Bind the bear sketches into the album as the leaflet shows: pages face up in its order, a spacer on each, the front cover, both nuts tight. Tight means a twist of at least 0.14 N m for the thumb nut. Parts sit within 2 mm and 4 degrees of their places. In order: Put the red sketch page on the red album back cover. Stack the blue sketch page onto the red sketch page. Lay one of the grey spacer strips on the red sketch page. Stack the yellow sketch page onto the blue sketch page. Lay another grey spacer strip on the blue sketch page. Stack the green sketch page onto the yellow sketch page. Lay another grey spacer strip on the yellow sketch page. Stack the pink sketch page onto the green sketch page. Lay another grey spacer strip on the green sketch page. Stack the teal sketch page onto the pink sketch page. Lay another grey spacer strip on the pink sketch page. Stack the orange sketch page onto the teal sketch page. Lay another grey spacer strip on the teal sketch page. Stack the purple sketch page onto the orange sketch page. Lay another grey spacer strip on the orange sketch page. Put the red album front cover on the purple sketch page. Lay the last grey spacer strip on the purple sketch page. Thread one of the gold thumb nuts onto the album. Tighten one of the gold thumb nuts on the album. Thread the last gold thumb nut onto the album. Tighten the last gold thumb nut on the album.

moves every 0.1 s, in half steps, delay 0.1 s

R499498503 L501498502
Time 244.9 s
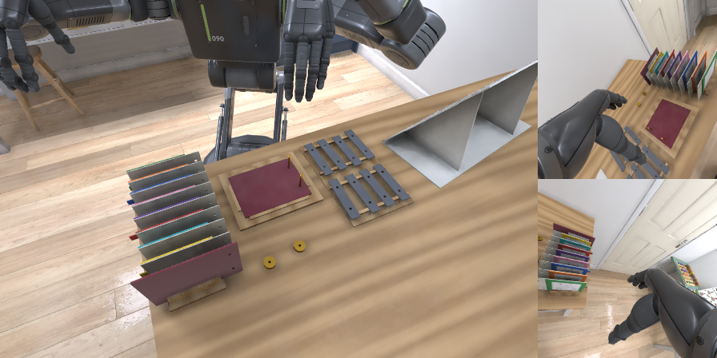C552 R403565365500600500490500401096t515488623i521606624m504606625r487607622l472604602e357567425 L507572369500600500510500599096t515512623i521394624m504394625r487393622l472396602e570572403

B501500505
R501498502 B505500517
B510499533
B515499547
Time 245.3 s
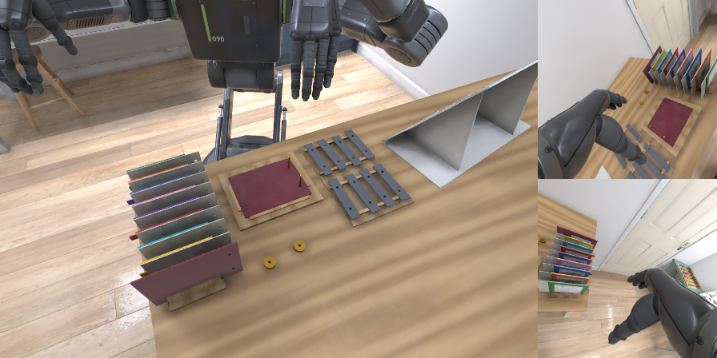C552 R409565360500600500495500400096t515488623i521606624m504606625r487607622l472604602e360567417 L513571369500600500505500600096t515512623i521394624m504394625r487393622l472396602e574572406

B518499558
B520499566
B521499568
B520499566
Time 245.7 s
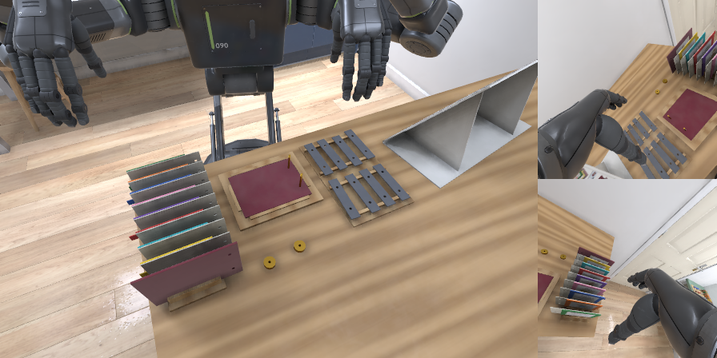C552 R435565342500600501514501401096t515488623i521606624m504606625r487607622l472604602e375567388 L534572370500600500486500599096t515512623i521394624m504394625r487393622l472396602e588572419

B518499558
B514500547
B510500534
B505500517
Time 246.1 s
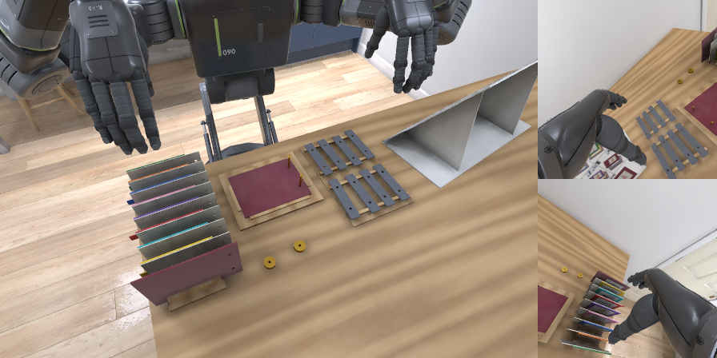C552 R457565332500600501529501404096t515488623i521606624m504606625r487607622l472604602e391567369 L551572374500600500471500596096t515512623i521394624m504394625r487393622l472396602e596572431

hold
hold
L497498502
hold
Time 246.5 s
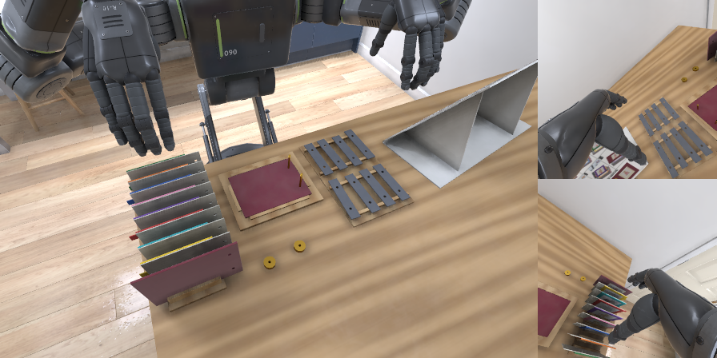C552 R457565332500600500530500404096t515488623i521606624m504606625r487607622l472604602e392567368 L552571375500600500470500596096t515512623i521394624m504394625r487393622l472396602e597572431

hold
hold
hold
hold
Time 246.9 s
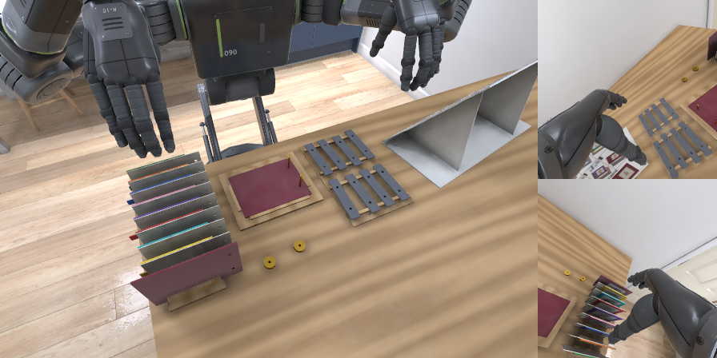C552 R458565331500600500530500404096t515488623i521606624m504606625r487607622l472604602e392567368 L552572375500600500470500596096t515512623i521394624m504394625r487393622l472396602e597572431

R499500503 L499500503
hold
R500500500e496496505 L500500500e500496507
Re494490509 Le503492512
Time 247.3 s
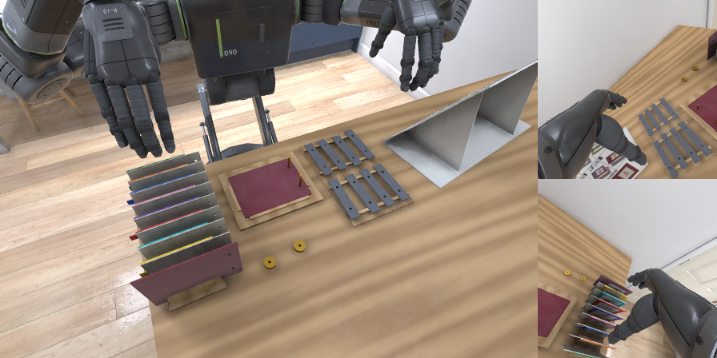C552 R458565331500600501530501404096t515488623i521606624m504606625r487607622l472604602e391567368 L552572375500600500470500596096t515512623i521394624m504394625r487393622l472396602e597572432

Re490486511 Le503488517
Re490490511 Le503490517
Re489484512 Le502484518
R498502501e489484512 Le503484520
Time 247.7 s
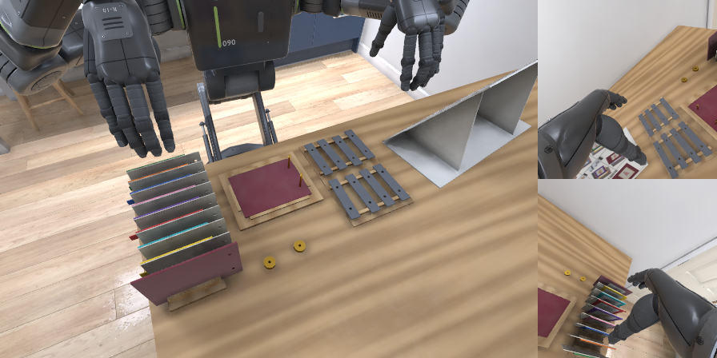C552 R458565331500600500530500404096t515488623i521606624m504606625r487607622l472604602e389563371 L552572375500600500470500596096t515512623i521394624m504394625r487393622l472396602e597569436

Re490484514 Le501484521
Re488480515 L499500503e500480523
Re488476515 Le501478525
Re488476515 L499500503e502478522
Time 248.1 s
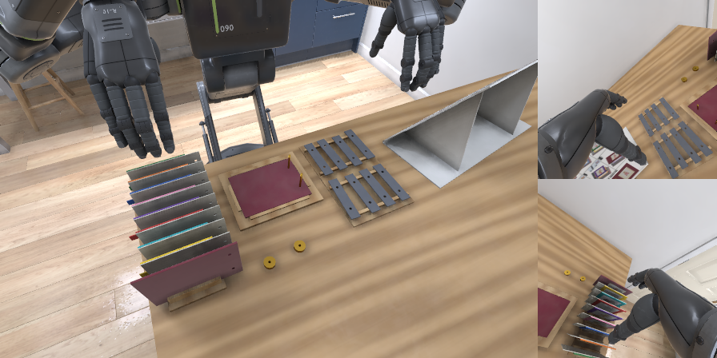C552 R458565331500600500530500404096t515488623i521606624m504606625r487607622l472604602e386559374 L552572375500600500470500596096t515512623i521394624m504394625r487393622l472396602e598564440

Re490478514 Le500480519
Re491478513 Le500480519
R501496502e491478513 Le500478519
Re491478513 L499498503e500478519
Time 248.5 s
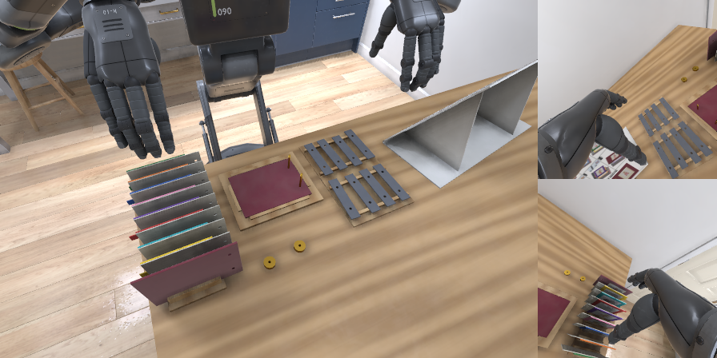C552 R458565331500600500530500404096t515488623i521606624m504606625r487607622l472604602e384554377 L552572375500600500470500596096t515512623i521394624m504394625r487393622l472396602e598560444

Re491476513 Le500476519
Re491476513 Le500476519
Re492478510 L499498503e501478516
R498496501e494482509 Le500480512
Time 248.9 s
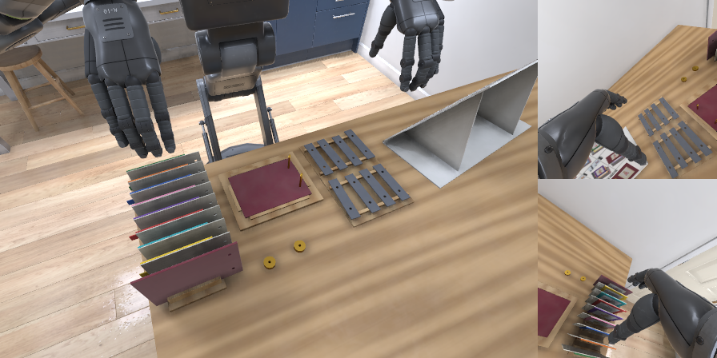C552 R458565331500600500530500404096t515488623i521606624m504606625r487607622l472604602e382549379 L552572375500600500470500596096t515512623i521394624m504394625r487393622l472396602e598554448

Re496488505 L499498503e501488509
Re498490504 Le499490506
R499496503 L499496503
hold
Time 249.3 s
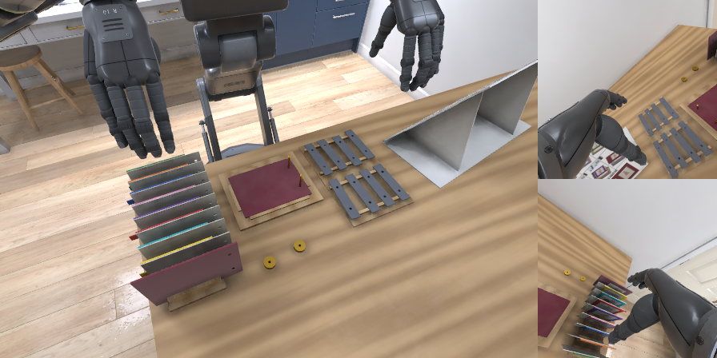C552 R458565331500600500530500404096t515488623i521606624m504606625r487607622l472604602e382547380 L552572375500600500470500596096t515512623i521394624m504394625r487393622l472396602e598552450

hold
hold
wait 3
Ri501500500r500492501l500499501
Ri502500500m501500500r500462496l502480507
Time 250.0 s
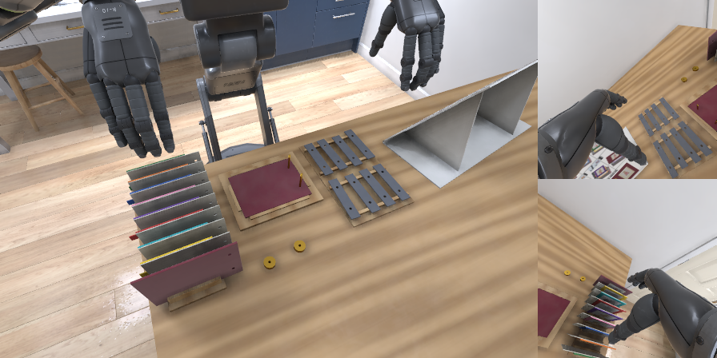C552 R458565331500600500529500404096t515488623i521606624m504606625r487606622l472604602e382547380 L552572375500600500470500596096t515512623i521394624m504394625r487393622l472396602e598552450

Rm502500500r502438471l505448498
Ri502500500r503449450l507439471
Rr503477453l505462452
Rl502489465
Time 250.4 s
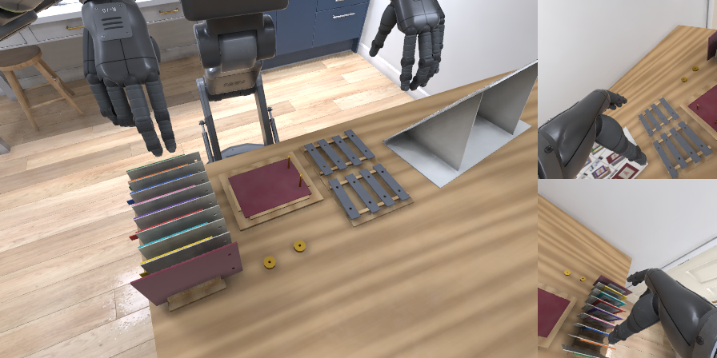C552 R458565331500600500529500404096t515488623i524605624m506606625r490541581l478541587e382547380 L552572375500600500470500596096t515512623i521394624m504394625r487393622l472396602e598552450

Rr500500492l500501484
hold
Rr500500499 Lt500501500i500498500
Rl500500499 Lt500507497i500492496m500495498r500498499
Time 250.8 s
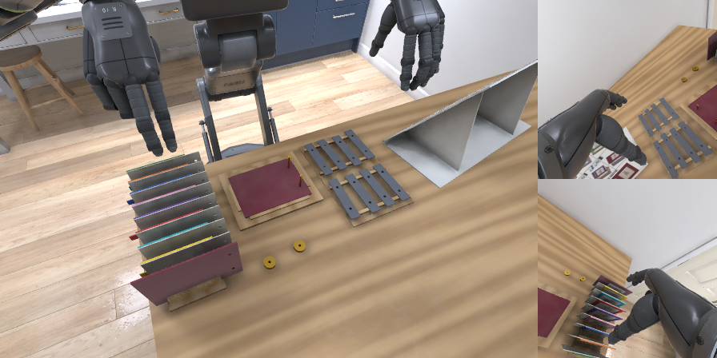C552 R458565331500600500529500404096t515488623i524605624m506606625r490540567l479539561e382547380 L552572375500600500470500596096t515512623i521394624m504394625r487393622l472396602e598552450

Lt498514492i500486492m500487492r500491495l500495497
Lt500519488i500481487m500484489r500488492l499491494
Lt500516488i500482486m500486489r500481486l498484486
Lt501510491m500491493l498484485
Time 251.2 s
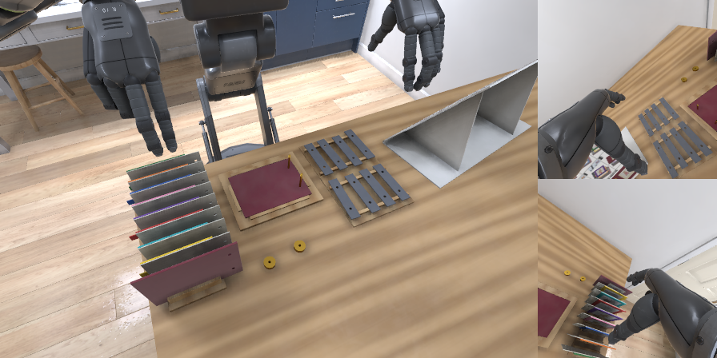C552 R458565331500600500530500404096t515488623i524605624m506606625r490540566l478539560e382547380 L552572375500600500470500596096t515529614i521379616m504379616r487383615l471389598e598552450

Li500494494m500492494r500490492
Lt500502497
Lt500501499l499497497
R492508495497498499500t500505501i500491501m500494500 L488502500498504501500t500495505i500506505m500505505r500505504l502505505
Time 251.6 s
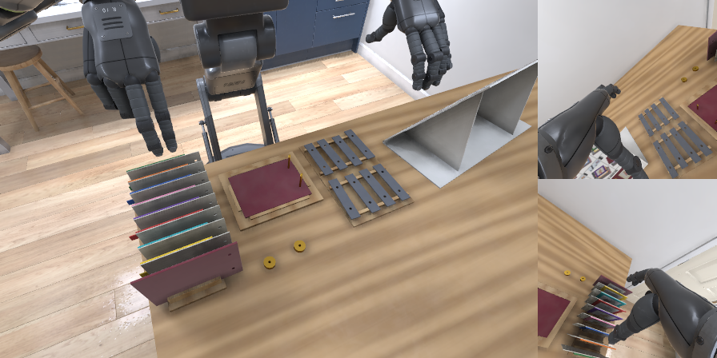C552 R458565331500600500530500404096t515488623i524605624m506606625r490540566l478539560e382547380 L552572375500600500470500596096t515536606i521370607m504370609r487369605l470376585e598552450

R479526482496496498500t500511501i500486501m500489500 L471506495496512500500t500495505i500506505m500506505l501504505
R464548466493494497500t500511501i500487500m500488500 L446514489492522503500t500496504i500506505m500506505r500505504
R452566450490492495500t500512500i500489500m500488500 L424520484488530503500t500497503i500504503m500504503r500504504l501502502
R442580442487492494500t500512500i500488500m500488500 L405526479484538505500t500497502
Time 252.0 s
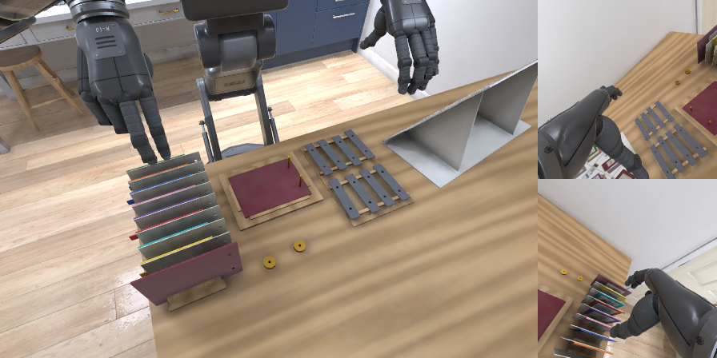C552 R453572326501600497533496406078t515499624i524590625m506594625r490540566l478539560e375552385 L544574373498600496482503598096t515531611i521377613m504376614r487375609l471380589e596556447

R442584442485490495500t500512500i500488500m500488500 L395528476481542507500i500501500m500501500
R450584451488492496500t500512500i500488500m500488500 L388530476481544507500t500498501i500503502m500502501e472536470
R468580468492494498500t500511500i500488500m500488500 L388532476481546507500t501500500i500500501m500501500e469534470
R486570485t500510500i500488500m500488500 L391530476481544507500t500499500i500501500
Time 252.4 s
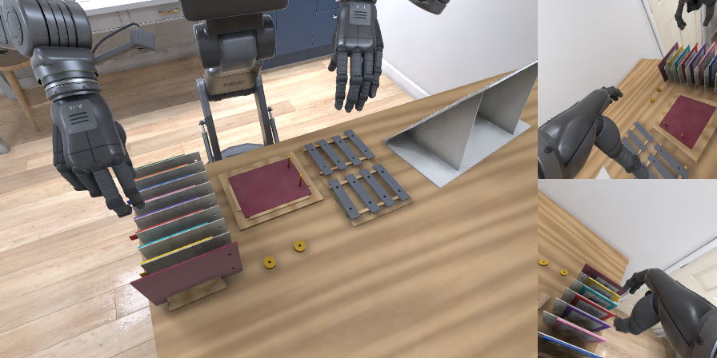C552 R442591314505599489538488408047t515514624i524574625m506578625r490540566l478539560e368558391 L521580367491598485512516598096t515528614i521380615m504379616r487377612l471382591e589563440

R496560498497500499500t500510500i500487500m501488500 L393532475481544507500i500499499m500499500
R501542502t500510500i500494500m501488500 L401528477481542507500m500499500
Rt500510500i500495500m500495500 L417522481485534507500t500501500
R502500503t500504500 L437518485489526505500
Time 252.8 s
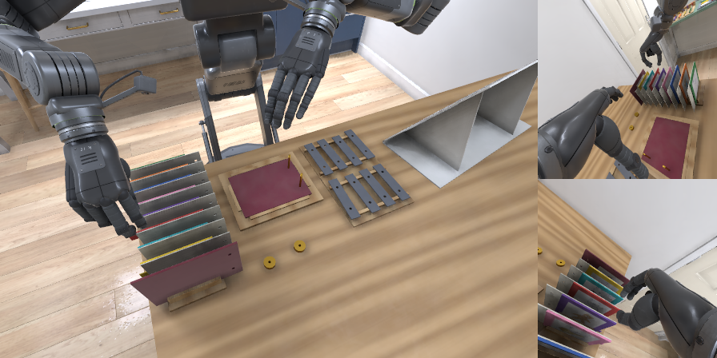C552 R440602313505599487539486409021t515527625i524562626m507563626r490540566l478539560e368562392 L498587362481595477541529587096t515528613i521379614m504378616r487377612l471382591e581571434

Rt500504499i499495499m500496499r500500499l501500499 L460512492490518504500
Rt500502500i499500500m500497500r499500500l501500500 L479506497495510503500t500499500
Rt500503499i500499499m500499499 L493500500t500499500
Rt501511497i499496498m500496498r500501498l500501498 L500498500
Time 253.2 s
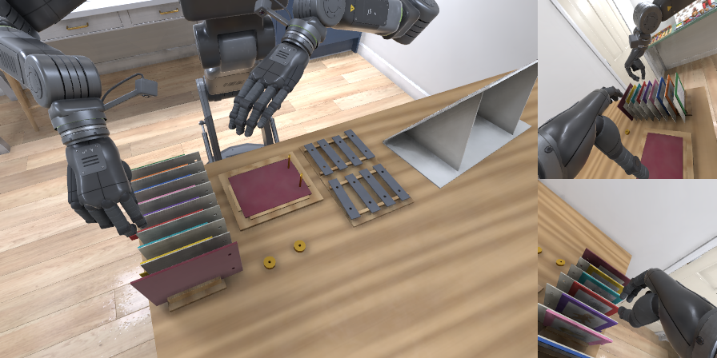C552 R440602313505599487539486409013t515532624i523559625m506560625r490540566l479539560e368562392 L490589360476594475550534580096t515527614i521379614m504378616r487377612l471382591e578573432

Rt500501500i500501500m500499500r501500500l500501500
Rt500504499i500499500m500497500r500500499l500500499
Rt500508497i500496499m499496498r500500497l500500498
Rt499497501i501502501m500502501r500500501l500499501
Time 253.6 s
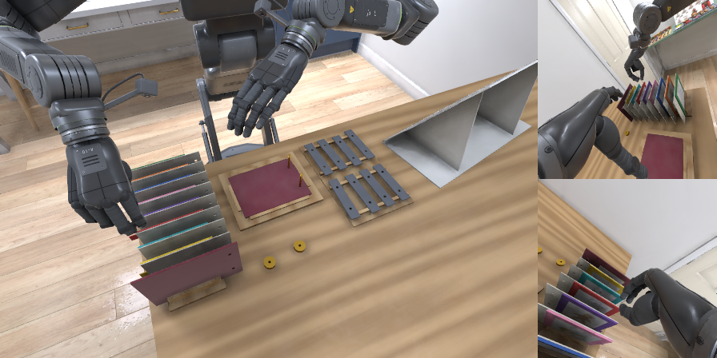C552 R440602313505599487539486409005t516538623i523557624m506557624r490540565l479539559e368562392 L490589359476594475549534580096t514527614i521379614m504378616r487377612l471382591e578573432

R502496503l500500501 L503496505
Rr500500502
R502494503l500500501
hold
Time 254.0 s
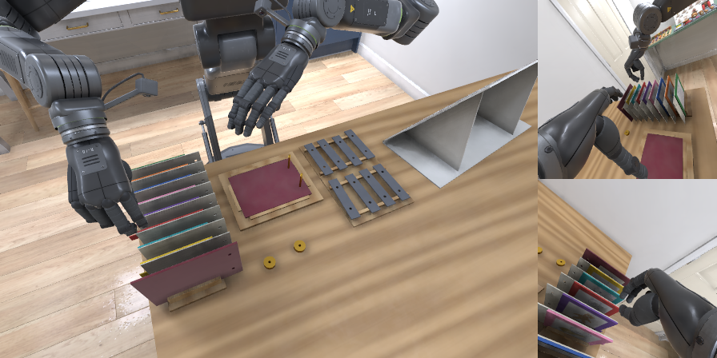C552 R441602313505599487539486409011t515534624i524559626m506560625r490540566l478539559e368562392 L490589360476594475549534580096t514527614i521379614m504378616r487377612l471382591e578573432

hold
Le504490500
Le514466496
L502496503e521442492
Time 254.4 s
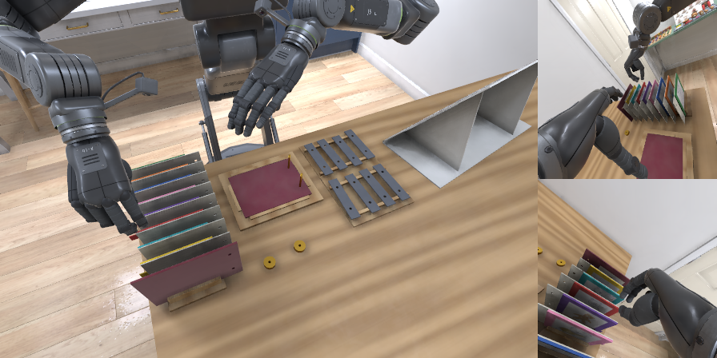C552 R441602313505599487539486409011t515534624i524560626m506560625r490540566l478539560e368561392 L490589360476594475549534580096t514527614i521379614m504378616r487377612l471382591e579570432

Le522432491
Le518430491
Le510430489
Le505430490
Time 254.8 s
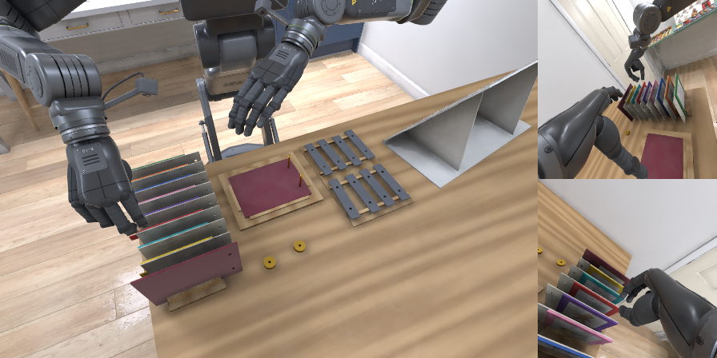C552 R441602313505599487539486409011t515534624i524560626m506560625r490540566l478539560e368561392 L490589360476594475549534580096t514527614i521379614m504378616r487377612l471382591e583555429

Le505430492
Le500434493
Le496450493
hold
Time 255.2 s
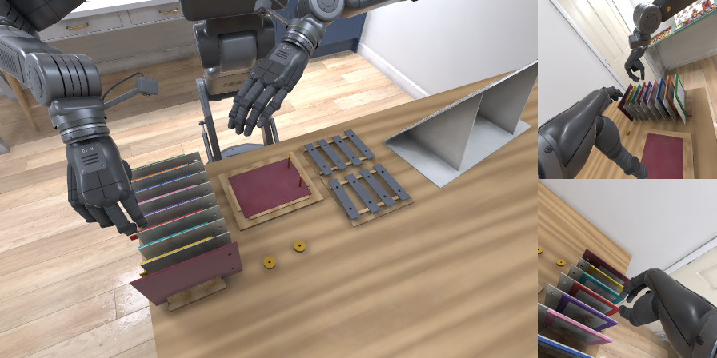C552 R441602313505599487539486409011t515534624i524560626m506560625r490540566l478539560e368561392 L490589360476594475549534580096t514527614i521379614m504378616r487377612l471382591e583542428

hold
R501514502
R503530501500498500500
R501534502
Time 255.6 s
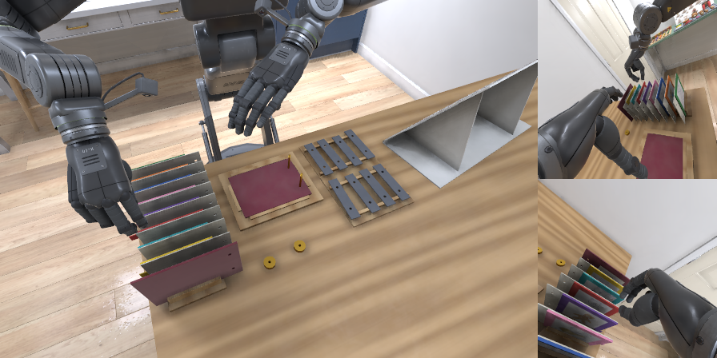C552 R441604313505599487539486409011t515534624i524560626m506560625r490540566l478539560e368563392 L490589360476594475549534580096t514527614i521379614m504378616r487377612l471382591e583541428

R501526502
R501524502
R501520502
R501510502
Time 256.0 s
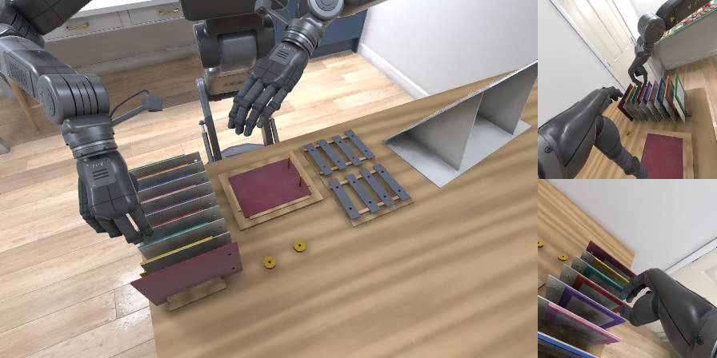C552 R441611313506599488539486409011t515534624i524560626m506560625r490540566l478539560e369565393 L490589360476594475549534580096t514527614i521379614m504378616r487377612l471382591e583541428

hold
hold
hold
Rt500504500i500494500m500495500
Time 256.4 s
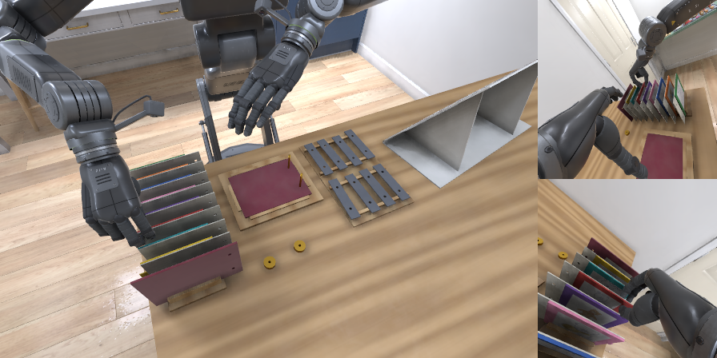C552 R441612312506599487539486409011t515534624i524560626m506560625r490540566l478539560e369565393 L490589360476594475549534580096t514527614i521379614m504378616r487377612l471382591e583541428

hold
Rt500504500i499493499m500494499
Rt500504500i499495499m500494499
Rt501505499i499497499m500498499l501500499
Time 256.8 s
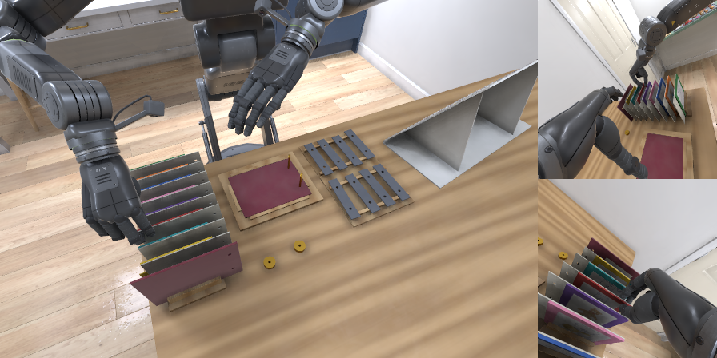C552 R441612312506599487539486409002t514537625i524553626m507554625r490540566l478539560e369565393 L490589360476594475549534580096t514527614i521379614m504378616r487377612l471382591e583541428

Rt502515494i498494497m499495497r500501498l501500498
Rt503523489i497489495m499491494r500500497l501500497
Rt503524489i497488495m499489494r500500497
Ri497487495r500500497l501500497
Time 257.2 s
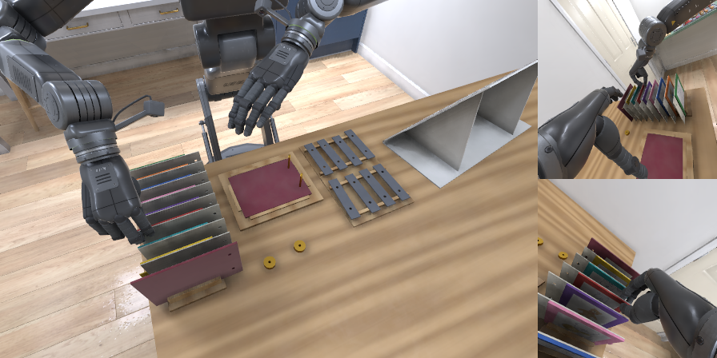C552 R441612312506599487539486409000t515539623i523553625m507553625r490540563l479539557e369565393 L490589360476594475549534580096t514527614i521379614m504378616r487377612l471382591e583541428

R501488502504500502500r500500497
R502472499510500505500r500500497l500500498
R503446498514500508500r500500497l500500498
R503416498517500508500
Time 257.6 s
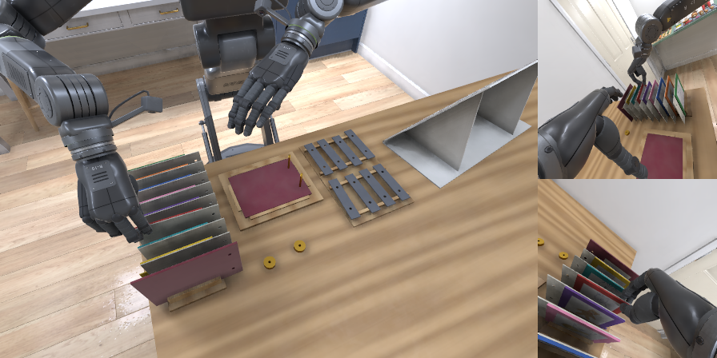C552 R441606312503600494540493408000t515539624i523553625m506553624r491540559l479539554e371562390 L490589360476594475549534580096t514527614i521379614m504378616r487377612l471382591e583541428

R503388501513500506500r500501498l500501498
R504370502507500503500
R502382511512506500500
R499416522529518498500i498488495r499501499l500501499
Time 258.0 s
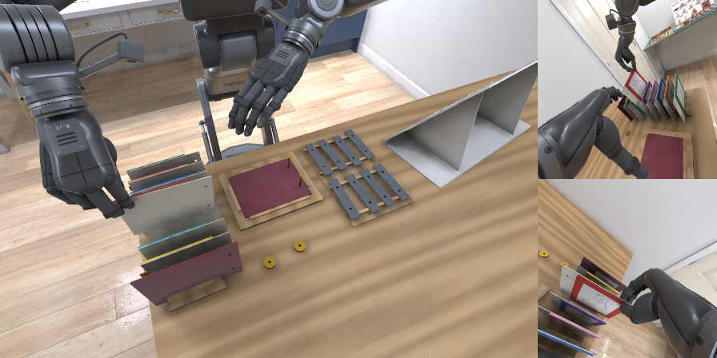C552 R441582313501600502538502408000t514539624i523553625m506553624r491541558l479540552e374553385 L490589360476594475549534580096t514527614i521379614m504378616r487377612l471382591e583541428

R499458532544528499500
R501484535550534497500
R500500538553534498500r500501499l500501499
R498508539553534498500
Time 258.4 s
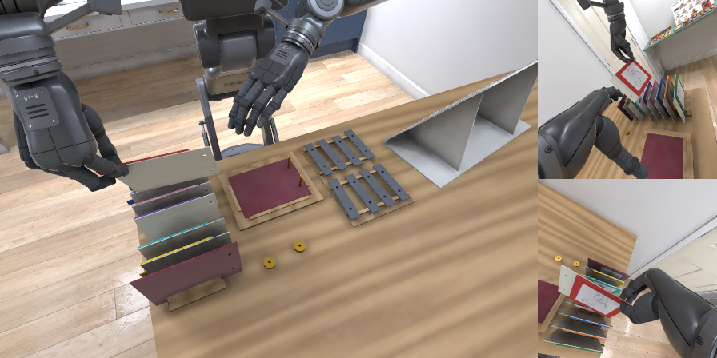C552 R441577321507593535517534408000t515539624i524553625m506553624r490542557l478541551e381548381 L490589360476594475549534580096t514527614i521379614m504378616r487377612l471382591e583541428

R497514540553536498500
R497520540553536498500
R496526543552534496500
R496534543550532497500e507508496
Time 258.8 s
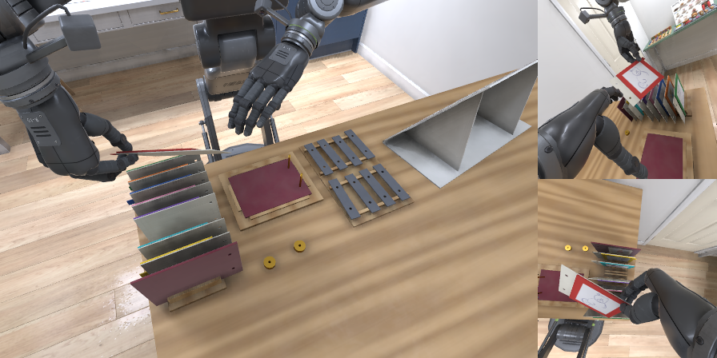C552 R441581330523573565497567426000t515539624i524553625m506553624r490542556l478542551e385550379 L490589360476594475549534580096t514527614i521379614m504378616r487377612l471382591e583541428

R499542543551534499500e500504500
R504544545553534498500e499510503
R526546552549532495500
R557542557540526496500
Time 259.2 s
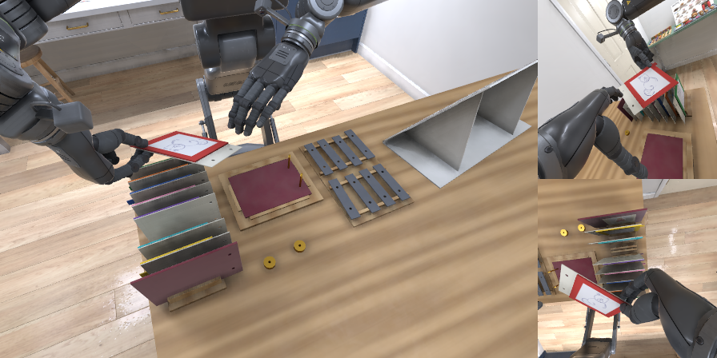C552 R443590340543544579484589458000t515539624i524553625m506553624r490542556l478542551e384553380 L490589360476594475549534580096t514527614i521379614m504378616r487377612l471382591e583541428

R584532556528518499500
R599516545
R596508537
R577504529
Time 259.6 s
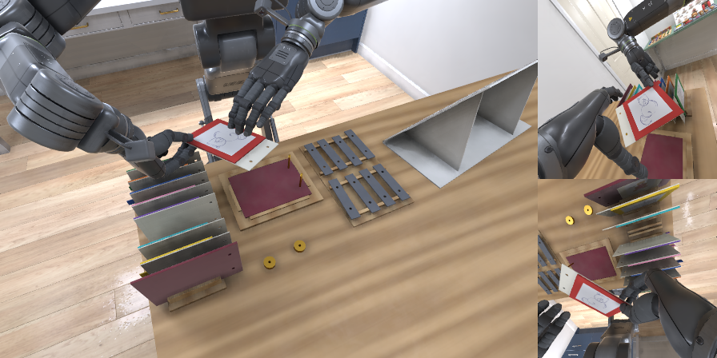C552 R463595350549534580482594471000t515539624i524553625m506553624r490542556l478542551e391559378 L490589360476594475549534580096t514527614i521379614m504378616r487377612l471382591e583541428

R549502519
R520500509
hold
hold
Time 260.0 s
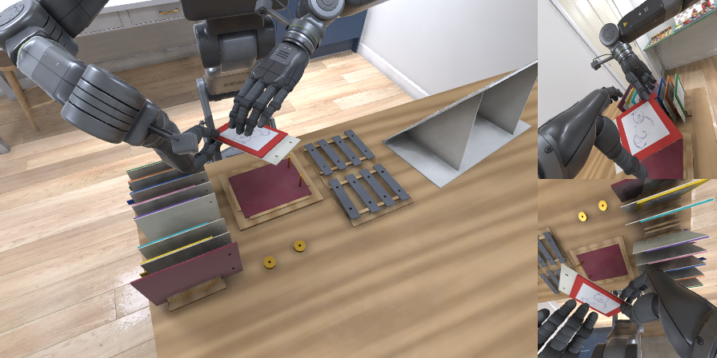C552 R469595352549535580482594471000t515539624i524553625m506553624r490542556l478542551e394560377 L490589360476594475549534580096t514527614i521379614m504378616r487377612l471382591e583541428

R501496502
L499508498502500499500t501498502i500501502m500501501r500504502l500503503
L496524493508496497500t501496503i500502501m500502501
L491534489510494496500t501498501i500502501m500503501l500500501
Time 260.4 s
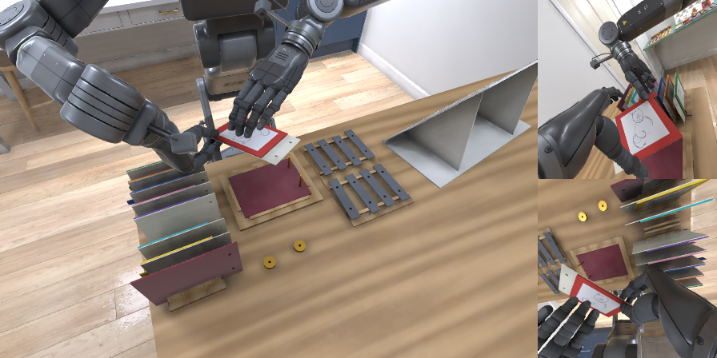C552 R469595352549535580482594471000t515539624i524553625m506553624r490542556l478542551e394560377 L490592359477595477549531581096t515526616i521380615m504379616r487380613l471384593e582542427

L491536489508494497500t500497501i500504502l500501501
L491534494505496497500t500491503i500506503m500503501
L494528494t500501500i500499500m500499500
L496520498500500500500t500496502i500502501m500502501l500499499
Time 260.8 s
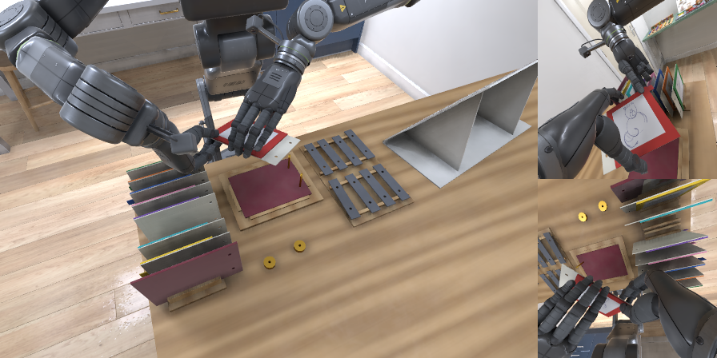C552 R469595352549535580482594471000t515539624i524553625m506553624r490542556l478542551e394560377 L488599357480596481547527584096t515520618i521384617m504382617r487381614l472386595e578546423

Lt500504498i500498499m500500501
Li500499500
Lt500504498
hold
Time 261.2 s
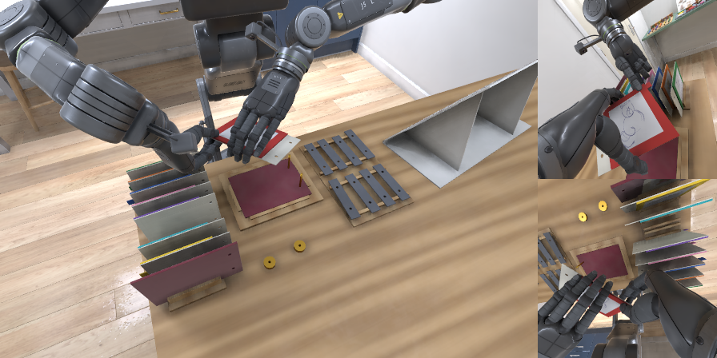C552 R469595352549535580482594471000t515539624i524553625m506553624r490542556l478542551e394560377 L488601356479596481547527584096t515524616i521382617m504382618r487381614l472386595e578547423

Lt500495504i500506504m500506504r500504503l500505504
Lt500489507m500511507r500510507
Li500507504m500505503r500510506l500505504
Lt500499500i500503501m500505503r500505503l500504503
Lt501488504i500507503m500501500l500504503
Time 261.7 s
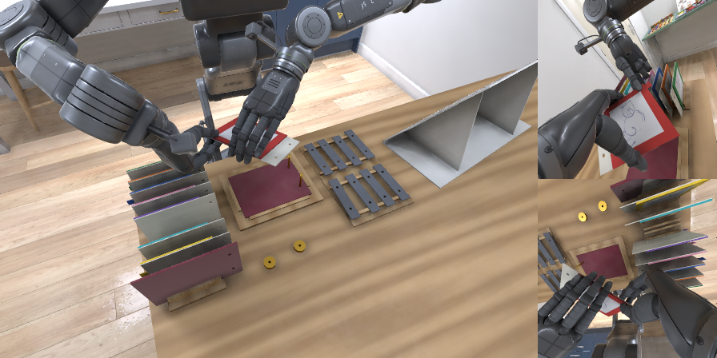C552 R469595352549535580482594471000t515539624i524553626m506553624r490542556l478542551e394560377 L488600356479596481547527584096t515519620i521386620m504389623r487390620l472392600e578547423

Lt500480506i500510504m500503500
Rt502523490m499491496r500501500 L500498504t500474506i500512504m500504499r500503501
Li500513504r500504501
Lt501484503m500503501l500501501
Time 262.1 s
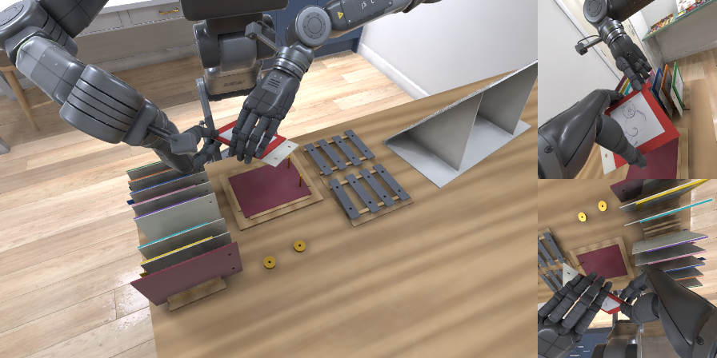C552 R469595352549535580482594471000t515538624i524553626m506552624r490543556l478542551e394560377 L488600357479596481547527584093t515501625i521394623m504394623r487391621l472395602e578547423

Lt500492501i500506502r500502501
Lt500490500i500513504m500510502r500505501l500502501
Lt500492499m500494499
Lt500498500m500492499
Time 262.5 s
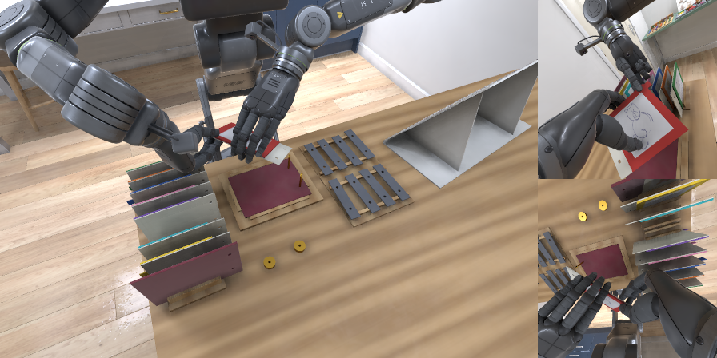C552 R469595352549535580482594471000t515538624i524553626m506552624r490543556l478542551e394560377 L488600357479596481547527584073t516488627i521400625m504400625r488396622l472399604e578547423

Lt499504500i500503501
Lt499506500i501501500m500495500
Li501501500
Lt500495500i500504501m500496500
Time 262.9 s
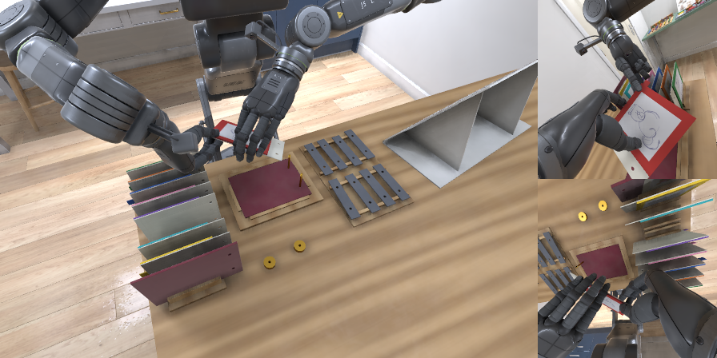C552 R469595352549535580482594471000t515538624i524553626m506552624r490543556l478542551e394560377 L488600357479596481547527584079t515491626i521405627m504388624r488398622l473400605e578547423

Lm500496500
Rm499493497
Li500504500m500498500
Lt500499500
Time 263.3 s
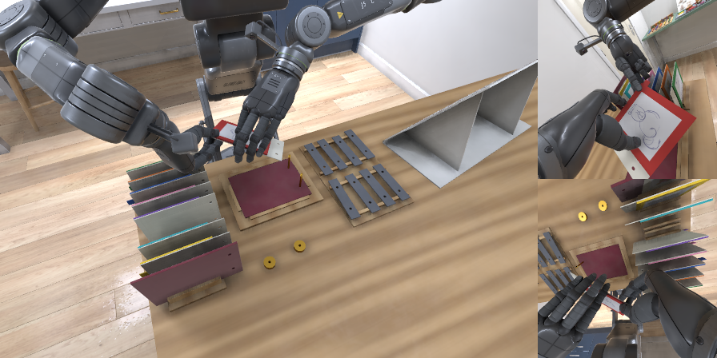C552 R469595352549535580482594471000t515538624i524553626m506552624r490543556l478542551e394560377 L488600357479596481547527584077t515486627i521405627m504384624r488398622l473400604e578547423

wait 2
Li500501500l500499500
Li500500501l500501500
Rt501524489 Lt500501500i500499500m500499499r500499500l500499500
Lt500502500i500499500m500498498r500498500
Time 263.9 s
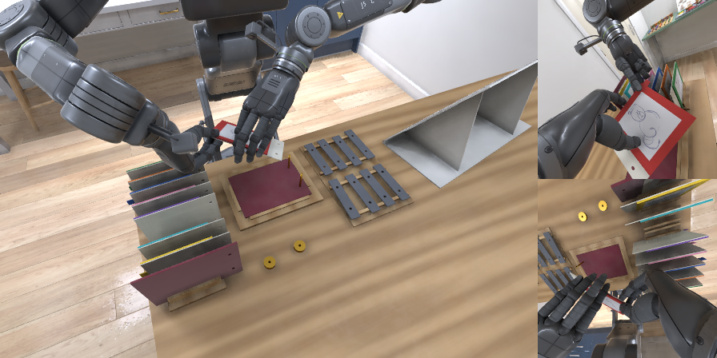C552 R469595352549535580482594471000t515538624i524553626m506552624r490543556l478542551e394560377 L488600357479596481547527584077t515486627i521404627m504383624r488398622l473400605e578547423

Lt500504501i500499500m500497498r500497500l500497499
L501494502t500504501i500498500m500497498r500497500
L503482505t500519498i500491497m500496496r500492497l500494496
L508468509t501534490i500484492m500494493r500491495l500490493e508474505
